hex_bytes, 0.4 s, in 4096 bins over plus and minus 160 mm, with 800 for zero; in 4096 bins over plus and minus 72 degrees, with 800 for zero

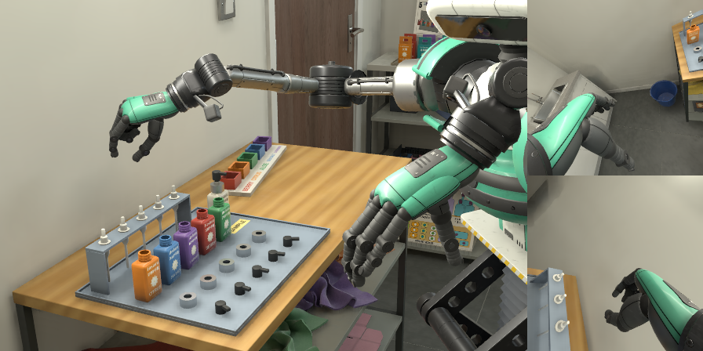R -273 410 1262, -45 88 15, -84 -36 -40, 15, tips 15 25 124, 15 68 125, 6 43 74, -10 41 66, -22 39 60. L 144 362 697, 0 100 0, 99 0 16, 96, tips 15 12 123, 21 -106 124, 4 -106 125, -13 -107 122, -28 -104 102. Base. Camera 636, -1 34 94, 100 3 0

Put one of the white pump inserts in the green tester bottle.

6185478569BB8AEAB2D6A800800800800800800800800800800800800800800800800800800800800800000800800800800800800800800800800800800800800800800800800
